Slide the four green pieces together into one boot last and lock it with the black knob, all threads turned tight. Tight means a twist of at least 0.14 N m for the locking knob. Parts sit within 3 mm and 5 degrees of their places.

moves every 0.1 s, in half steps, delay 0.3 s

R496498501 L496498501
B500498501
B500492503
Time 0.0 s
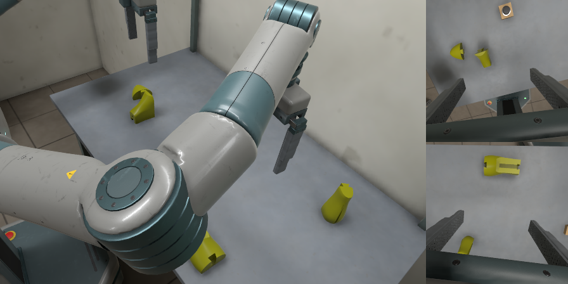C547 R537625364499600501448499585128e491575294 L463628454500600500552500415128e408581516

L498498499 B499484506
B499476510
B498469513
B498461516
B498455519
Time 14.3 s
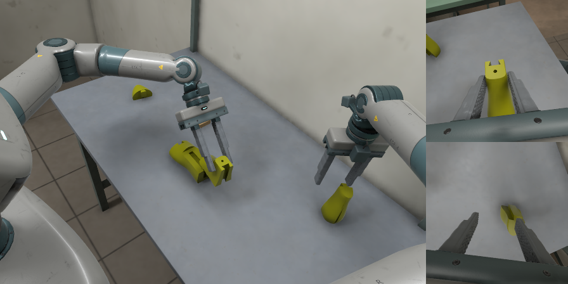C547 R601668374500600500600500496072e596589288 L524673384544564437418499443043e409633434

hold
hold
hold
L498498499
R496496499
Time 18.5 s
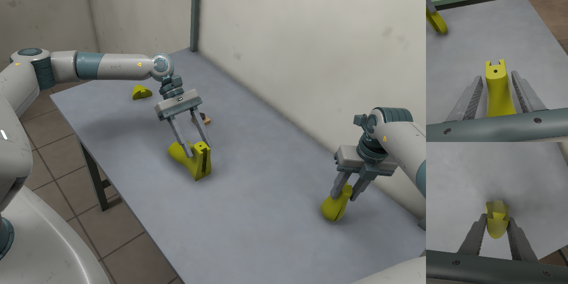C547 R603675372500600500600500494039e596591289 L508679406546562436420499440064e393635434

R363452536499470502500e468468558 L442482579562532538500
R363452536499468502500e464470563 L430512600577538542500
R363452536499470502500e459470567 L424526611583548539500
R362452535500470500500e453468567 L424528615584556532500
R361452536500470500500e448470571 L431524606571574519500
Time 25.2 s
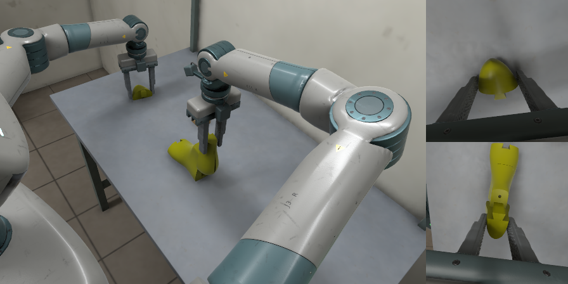C547 R515667397501600498581500559039e565582333 L450702496500600500589500545075e390623435

R500548497e496528512 Le509498502
R500536497
R500518497
hold
hold
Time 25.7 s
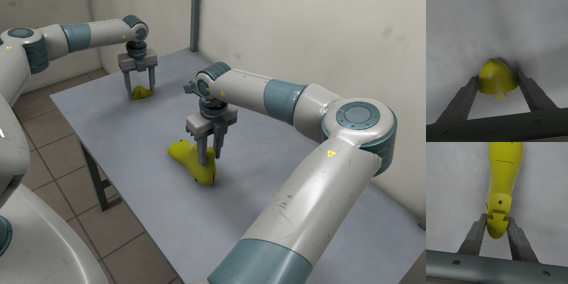C547 R515679397501600498581500559039e565588335 L450702495500600500589500545075e390622435

R500500497500500500521 L509468482
R500496497 L521444463500498500500
R500470497 L539438429500494500500
R501442496504500501540 L557454400500492500500
R507442491519500512540 L567468380500490500500
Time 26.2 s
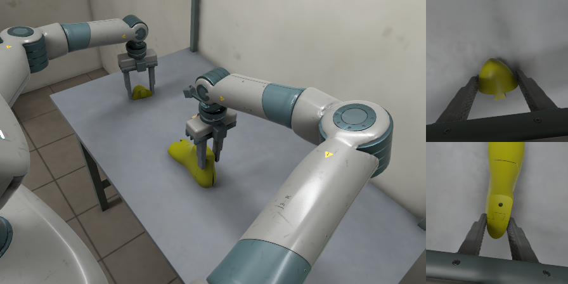C547 R515681397501600498581500559053e565589335 L451700494500600500589500545075e389620435

R512468481538500527514 L571474373500490500500
R521514473554500542500 L573476372498490499500
R523550467565500550500 L575476373497490500500
R521568466568498553500e630642325 L574478375497490500500e544492506
R518566466568498550500e603656324 L572478374497490500500e549486505
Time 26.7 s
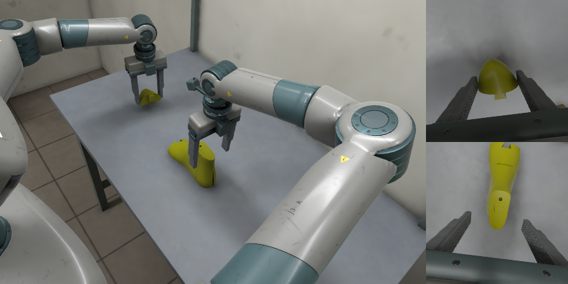C547 R516673396492599512581499559104e578588321 L464691472500600501586499551075e387617435

R513550470558498542500 L571478373498490499500
R511538473543500533500 L567482377498490499500
R505520484525500520500 L555500403
L539522434
R498502499 L519528466499498502500
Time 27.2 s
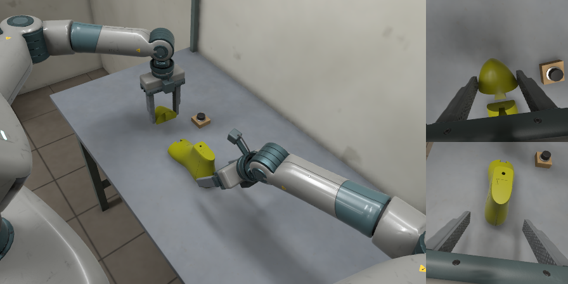C547 R521686390460573555580500559104e599618286 L480686444500600500582500557075e397615436

hold
R498500499500500500500
hold
hold
hold
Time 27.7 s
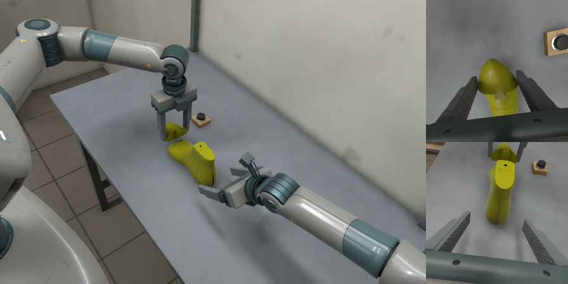C547 R521688388455566560580500559104e600622282 L487690433499600500580501559075e403617436

hold
L497498500
R496498499 L497500500
hold
hold
R498498499
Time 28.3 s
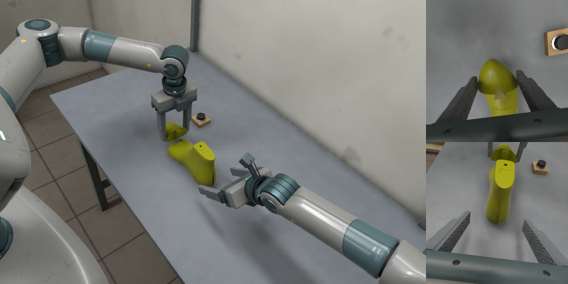C547 R521688388455566560580500559104e600622282 L487690433500600500580500559075e402617436

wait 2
L500504497
L501512496498500499500
L501516496
L501516496
L500516497
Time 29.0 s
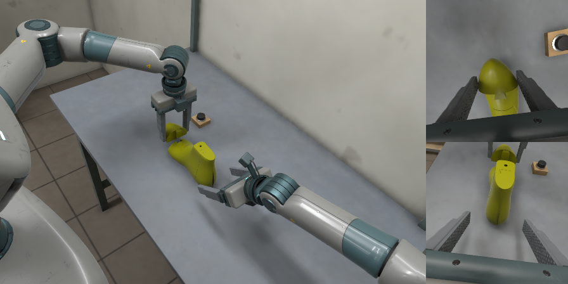C547 R521688388455566560580500559104e600622282 L487691433500600500580501559075e402618436

L500520497
L500526497
L500532497
L500532497
L500530497
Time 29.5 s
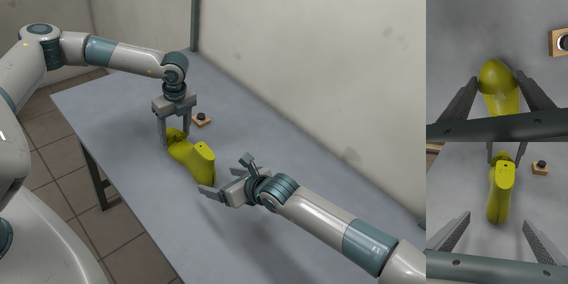C547 R521688388455566560580500559104e600622282 L487696433500600499580501559075e403620436

L500520497
hold
L498498499501500498500
hold
hold
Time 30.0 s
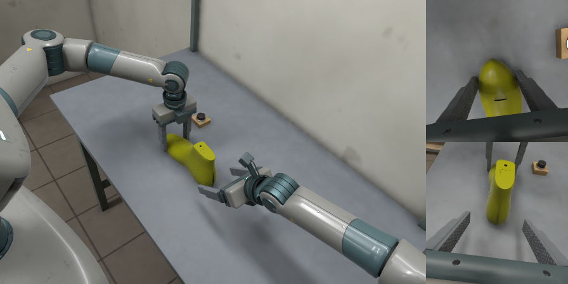C547 R521688388455566560580500559104e600622282 L488702433500600499580500559075e403623436

R489514511 L498498499500500500518
R478528526e488524539 L498492499
R468540538e482534552 L498464499
R468542541e480532555 L502432504500496500463
R473534535e482528547 L519418527500472500500
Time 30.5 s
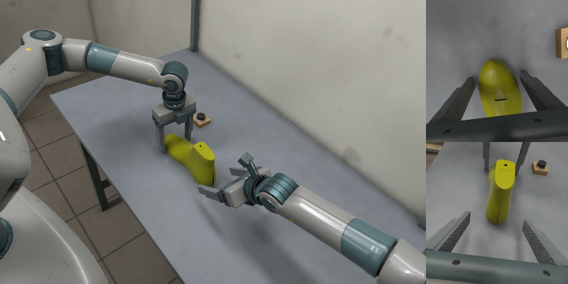C547 R520691390455566560580500559104e599624285 L487702432500600499580500559093e403623436

R480526523e486526532 L539426558500446500500
R489514511 L560452586500420500500
R495506504500500500460 L569476601502406501500
R499500502500500500460 L572492603502400501500
R498496499500500500460 L568496598502404501500
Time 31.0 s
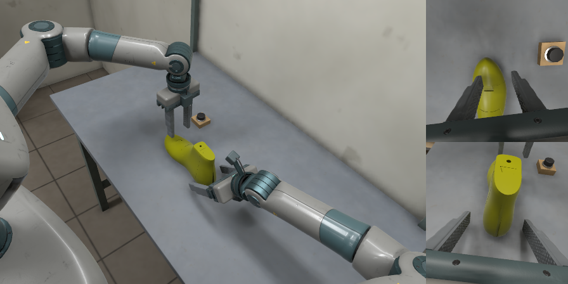C547 R514698397455566560580500560104e596630293 L493688441501600499561500579056e408616436

R500498497500500500460 L554498580503422500500
R498498496500500500460 L539498561503442500500
R500498497501500498490 L522500534503466500500
R498498499501500498490
R498498499500498500490 L500500503
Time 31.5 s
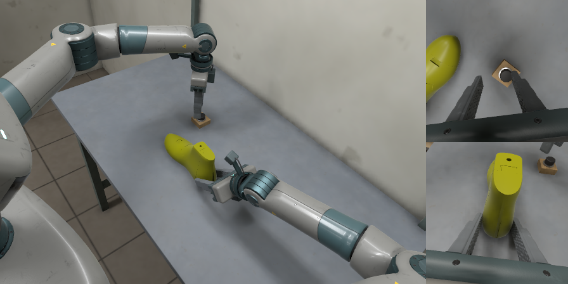C547 R514698398455566560580500560056e596631294 L507687462500600499500501600056e426616433

hold
L498498499
hold
hold
hold
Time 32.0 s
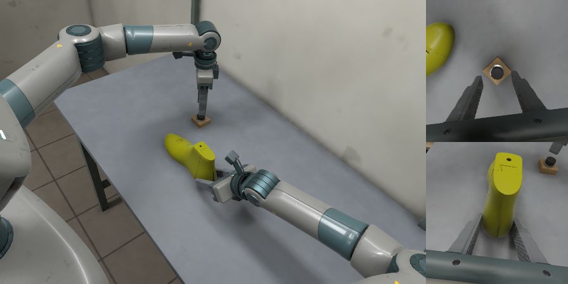C547 R514698398455566559580500560056e596630294 L508687464500600500493500600056e429616432

L500524497
L500548497
L500560497
L498548499
L498528499
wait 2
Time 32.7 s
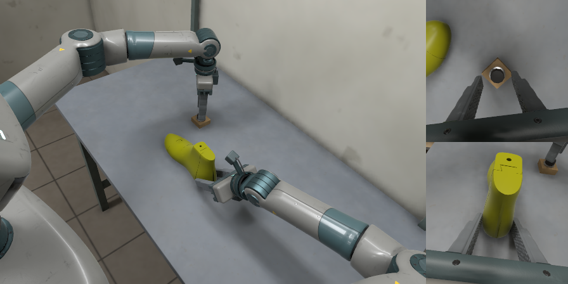C547 R514698398455566559580500560056e596630294 L508695464500600500493500600056e429621432

L500498497
L500498497501500498460
L500498497501500498460
L498498499500500500460
L498498499500500500490
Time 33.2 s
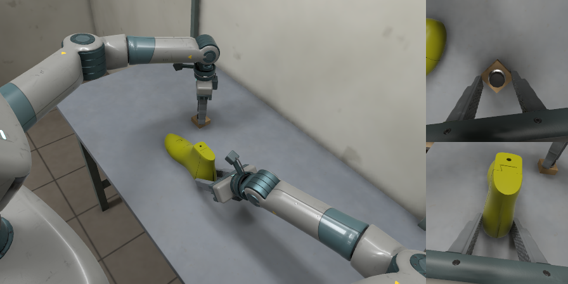C547 R514698398455566559580500560056e596630294 L508697464500600500493500600049e429622432

L498498499500500500490
L498498499500500500490
hold
hold
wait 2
L498474496
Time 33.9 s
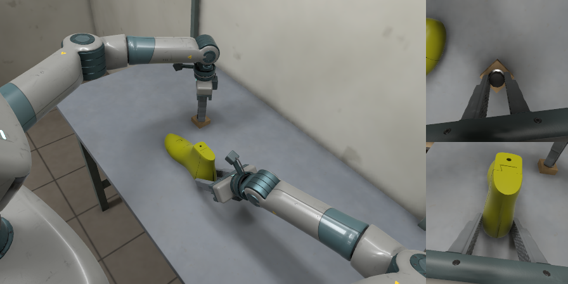C547 R514698398455566559580500560056e596630294 L508697464500600500493500600028e429622432

L498454493500498500500
L499444479500480500500
L499454459500458500500e495472504
L497456435500432500500
L498452418500416500500
L497446406498406499500
L496446404497402500500
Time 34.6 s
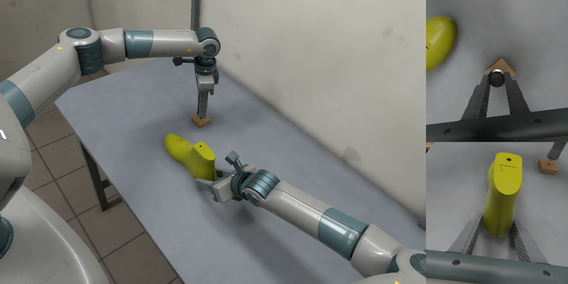C547 R514698398455566559580500560056e596630294 L508689459500600500478500597028e426616433

L496446404497398500500
L497446402497396500500
L499444400499396502500
L499442400499396502500
L499444400499396502500
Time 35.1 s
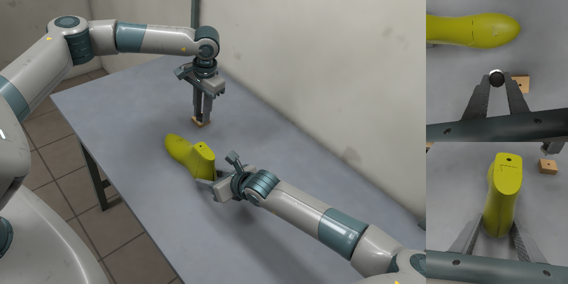C547 R514698398455566559580500560056e596630294 L508678439501600500418500557028e422610434

L499444400498396499500e519458492
L497446402498398499500e523458490
L497450409498404499500
L497480432497428500500
L499512456499454502500
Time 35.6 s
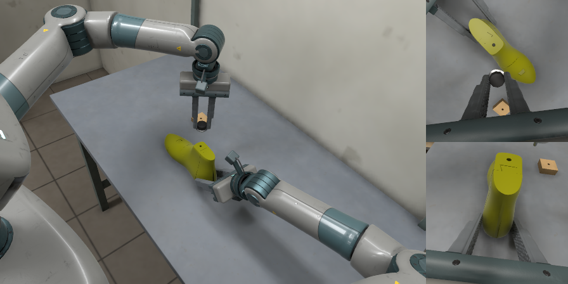C547 R514698398455566559580500560056e596630294 L508666417501600501402501481028e425602433

L499524479499478502500
L499516492
hold
hold
hold
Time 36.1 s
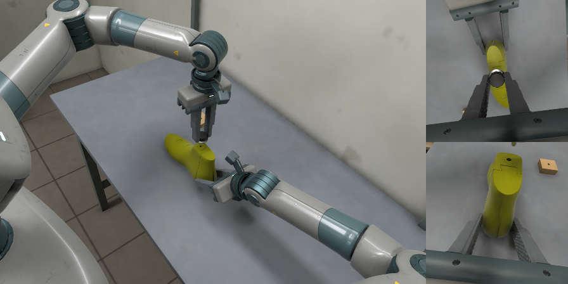C547 R514698398455566559580500560056e596630294 L508664406500600501419500442028e428600432

L497504500
L494512501
L494514501
L497514500
L498510499
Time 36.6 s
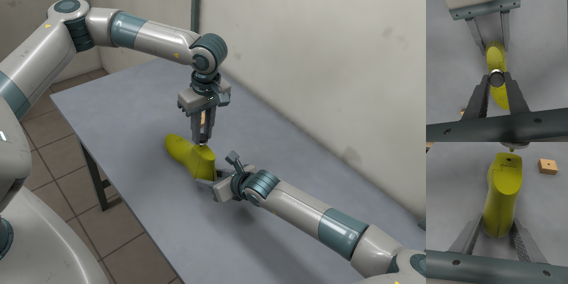C547 R514698398455566559580500560056e596630294 L508666406500600500419500442028e427601432

L498510499
L498510499
L498512499
hold
L498504499
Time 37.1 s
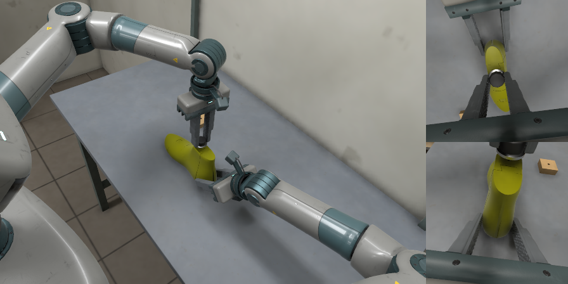C547 R514698398455566559580500560056e596630294 L508669406500600500419500442028e427603432

hold
hold
L498500499500546500500
L498500499500594500500
L498500499500628500500
L498500499500636500500
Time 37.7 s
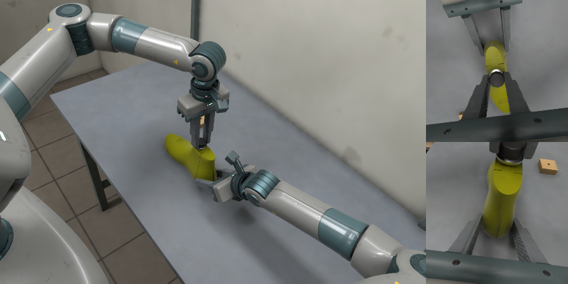C547 R514698398455566559580501560056e596630294 L508670406500600500415500447028e427604432

L498500499500638500500e499510502
L497500498500638500500
L497500498500638500500
L497500498500638500500
L498500499500638500500
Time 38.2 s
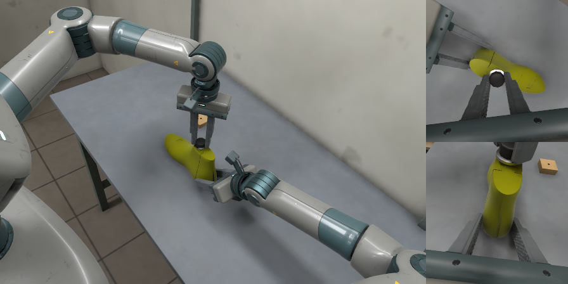C547 R514698398455566559580500560056e596630294 L508670406500600500410500544028e427606432

L497500500500638500500
L497500500500636500500e500506500
L496500499500636500500
L496500499500638500500
L496500499500638500500
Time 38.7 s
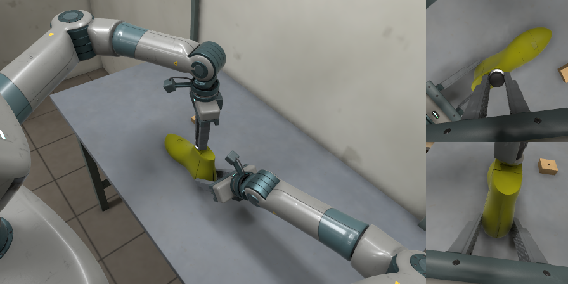C547 R514698398455566559580501560056e596630294 L508670406500600500495500600028e427608433

L497500500502638501500
L497500500502638501500
L497500500502638501500
L497500500500638500500e503506500
L497500500500636500500
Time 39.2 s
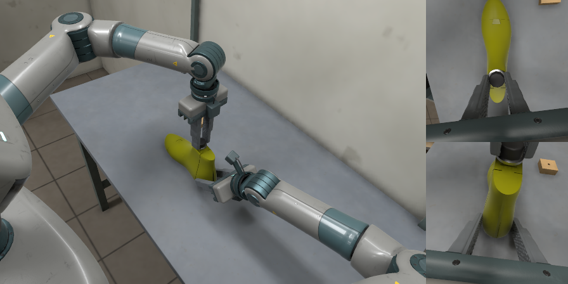C547 R514698398455566559580501560056e596630294 L508670406500600500585500553028e427609433

L497500500500636500500
L498500499500638500500
L498500499501638498500
L498500499501638498500
L498500499501638498500e500502500
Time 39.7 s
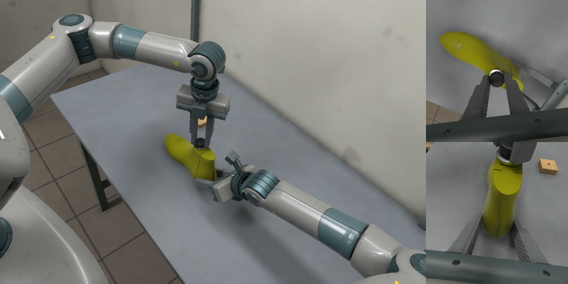C547 R514698398455566559580501560056e596630294 L508670406500600500588500452028e427610433

L498500499500638500500
L498500499500630500514
L498500499500590500500
L498500499500546500500
hold
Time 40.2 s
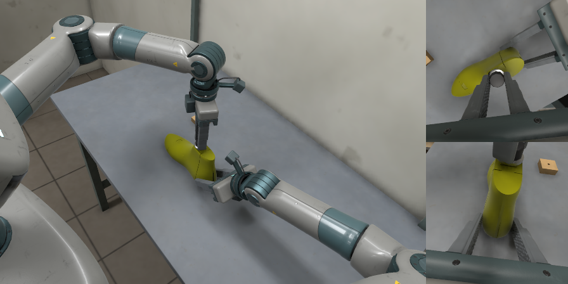C547 R514698398455566559580501560056e596630294 L508670406500600500502500400041e428611433

L498498499501494498500
L500496497501452498500
L500496497500408500500
L500496497500376500500
L501498498500364500500e507494498
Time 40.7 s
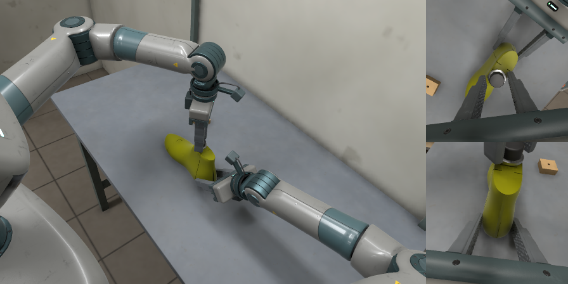C547 R514698398455566559580501560056e596630294 L508670406500600500490500401042e427611433

L501498498500362500500
L500498497500362500500
L498496499500362500500
L498496499500362500500
L498498499498364499500
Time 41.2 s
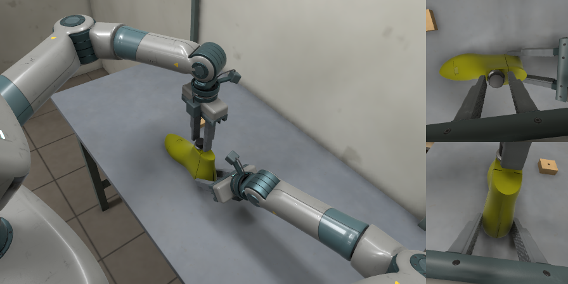C547 R514698398455566559580501560056e596630294 L508670406500600500579500438042e428610433

L500498497498364499500e497494500
L498498499500362500500
L498498499500362500500
L498498499500362500500
L498498499500364500500
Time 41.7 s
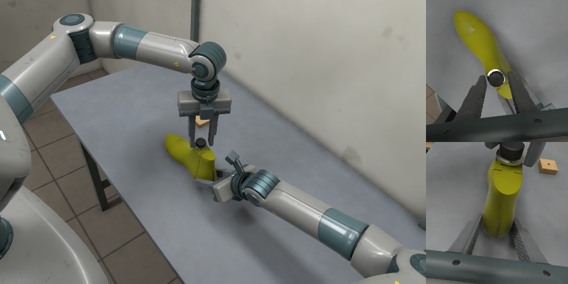C547 R514698398455566559580501560056e596630294 L508670406500600500592500538042e428609432

L498498499500364500500
L498498499500362500500
L497498498500362500500e500494500
L497498498500362500500
L498498499500362500500
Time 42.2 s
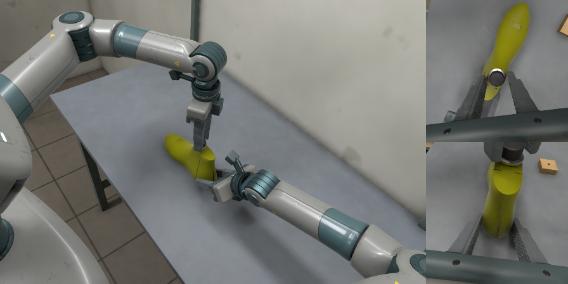C547 R514698398455566559580501560056e596630294 L508670406500600500512500599042e428608432

L498498499500362500500
L498498499500362500500e501488498
L498498499500364500500
L498498499500364500500
L498498499500364500500
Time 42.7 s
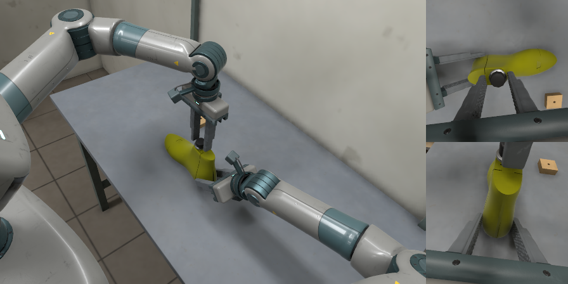C547 R514698398455566559580501560056e596630294 L508670406500600500419500558042e428606432

L498498499500366500500
L498498499500400500500
L498498499500446500482
hold
hold
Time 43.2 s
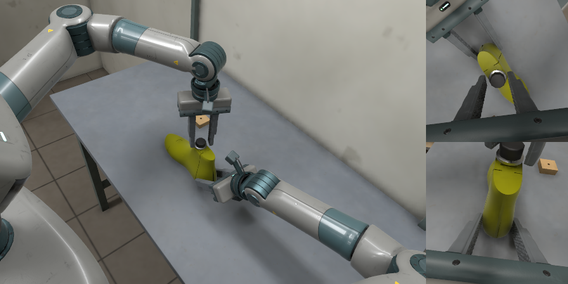C547 R514698398455566559580501560056e596630294 L508670406500600500407500463042e427604432

hold
L498500499500500500495
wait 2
L498500499502546501500
L498500499502594501500
L498500499500628500500
R497498498503500500500 L498500499500636500500
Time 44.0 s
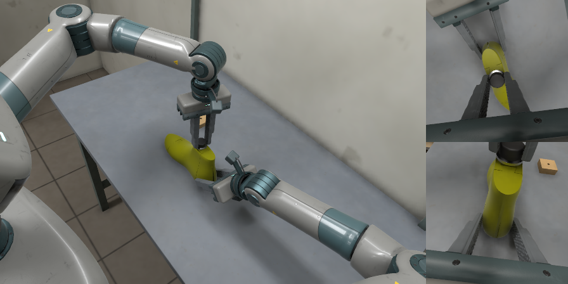C547 R514698398455566560580500560056e596630294 L508670406500600500408500462028e427604432

L498500499500638500500
L500500497501640498500e503506500
L501500498501640498500
L501500498501640498500
L500500500500638500500
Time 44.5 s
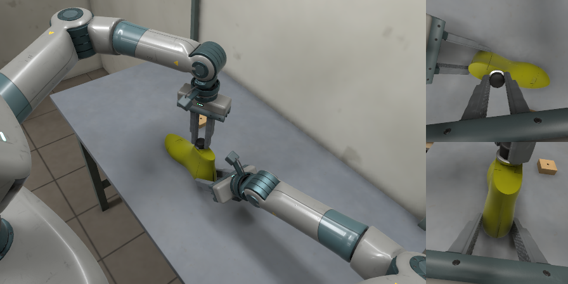C547 R514698398455566560580500560056e596631294 L508670406500600500419500558028e428606432

L500500500500638500500
L501500498500638500500
L501500498501638498500
L501500498501638498500e503506500
L500500497498638499500
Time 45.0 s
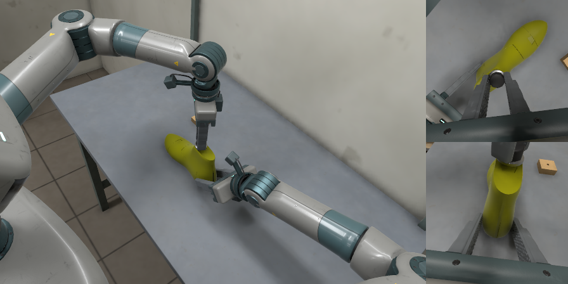C547 R514698398455566560580500560056e596631293 L508670406500600500512500599028e428608432

L500500497498638499500
L500500497500640500500
L500500497500640500500
L500500497500638500500
L500500497498638499500
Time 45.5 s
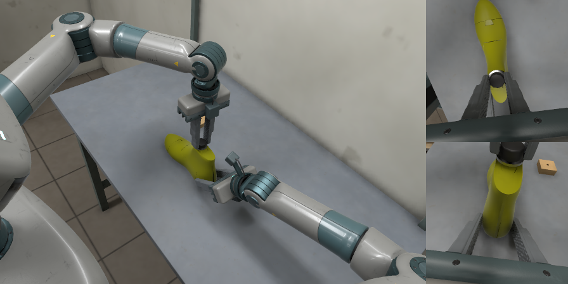C547 R514698398455566560580500560056e596631293 L508670406500600500592500539028e428609433

L500500497498638499500e500502500
L498500496500640500500
L498500496501638498500
L498500496500638500500
L498500499500638500500
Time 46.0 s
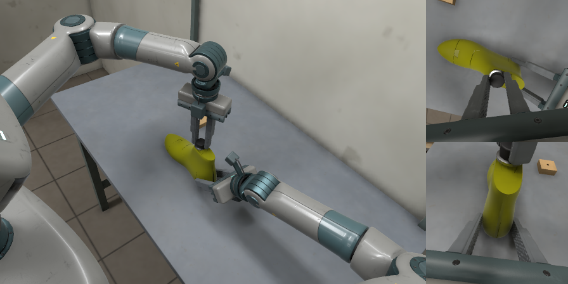C547 R514698398455566560580500560056e596631293 L508670406500600500578500438028e428610432

L498500499500634500514
L498500499500600500500
L498500499500554500500
hold
L498496499500500500500
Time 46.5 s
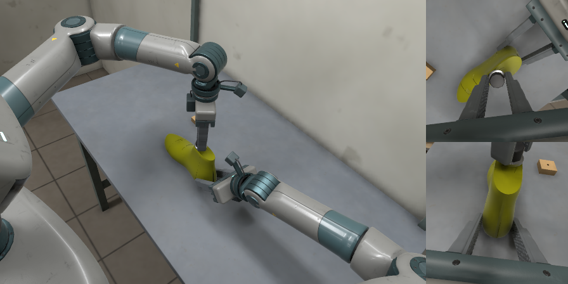C547 R514698398455566560580500560056e596631293 L508670406500600500490500401042e428611432

L498496499500462500500
L498496499500416500500
L498498499500380500500
L498498499500366500500e500496500
L498500499501364498500
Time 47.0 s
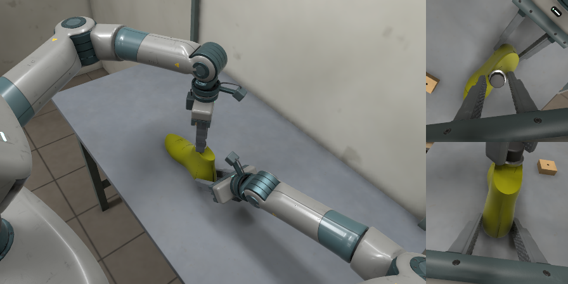C547 R514698398455566560580500560056e596631293 L508670406500600500502500400042e428611432

L498498499501362498500
L498500499500362500500
L497498500498362499500e497494500
L497498500498364499500
L497498500500364500500
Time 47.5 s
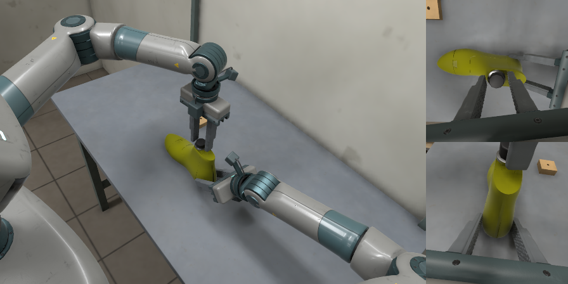C547 R514698398455566560580500560056e596631293 L509670406500600500588500452042e428610432

L498498499500364500500
L500498497500364500500
L500498497500362500500
L498498499500362500500
L498498499500362500500e497492500
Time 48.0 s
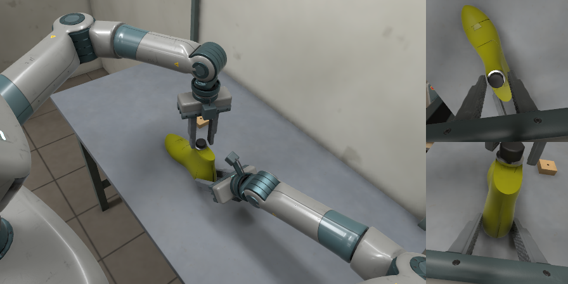C547 R514698398455566560580500560056e596631293 L508670406500600500585500553042e428609432

L498498499500364500500
L497498498500364500500
L497498498500364500500
L497498498501364498500
L498498499501362498500
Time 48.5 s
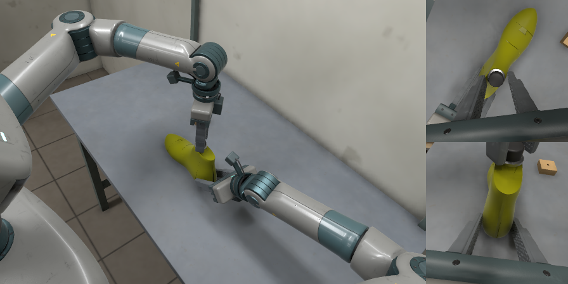C547 R514698398455566560580500560056e596631293 L509670406500600500496500600042e428607432

L498498499500362500500
L498498499500362500500e500492500
L498500499500364500500
L498498499500364500500
L498498499500364500500
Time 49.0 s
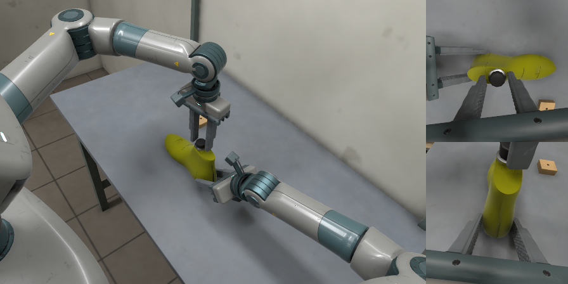C547 R514698398455566560580500560056e596631293 L508670406500600500411500545042e428606432

L498498499500392500500
L498498499500438500482
hold
hold
hold
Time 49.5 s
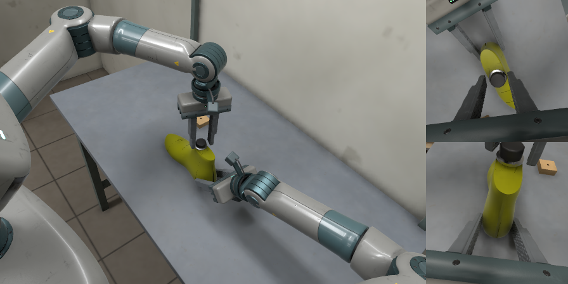C547 R514698398455566560580500560056e596631293 L508670406500600500408500460029e428605432

L498498499500500500495
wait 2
L498498499500546500500
L498498499500594500500e500502500
L498498499501628498500
L498498499501636498500
L500498500500636500500
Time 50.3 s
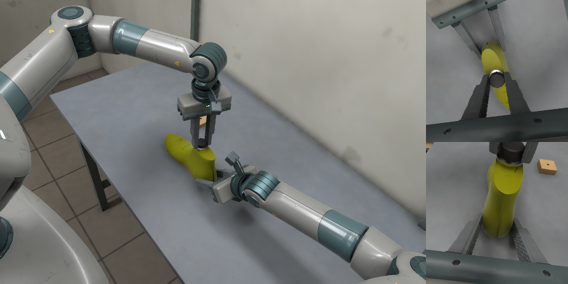C547 R514698398455566560580500560056e596631293 L508670406500600500404500471028e428605432

L500498500500636500500
L500498500500636500500
L498498499501638498500
L498498499501638498500e503506500
L498498499501638498500
